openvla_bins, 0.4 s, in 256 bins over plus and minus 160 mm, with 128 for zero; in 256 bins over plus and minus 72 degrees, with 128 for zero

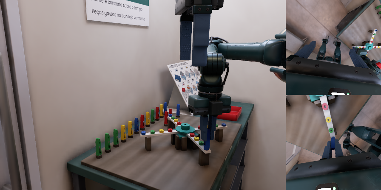R 190 120 664, 1 97 23, 97 -6 22, 11. L 84 -68 392, 1 97 23, 1 -23 97, 110. Base. Camera 387, -1 -97 -23

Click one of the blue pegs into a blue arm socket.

129 122 126 128 128 129 65 128 128 128 128 128 128 255 128 128 128
